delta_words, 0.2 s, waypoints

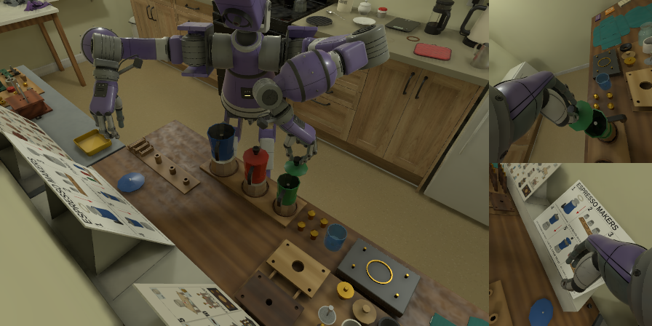R -373 527 686, 0 100 0, -11 0 -99, 34, tips 15 23 124, 23 72 126, 6 72 125, -10 40 66. L 157 593 631, 0 100 1, -98 0 21, 16, tips 15 -29 124, 24 -59 125, 6 -62 125, -10 -44 56. Base. Camera 832, 0 70 72, 100 0 0

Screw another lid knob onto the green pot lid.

R right 0 open 1t499499500i500500500m500500500r500500499 L right 1 down 4 tipnear 1 close 15t503486496i498511496m500503499r500500500 B500500500
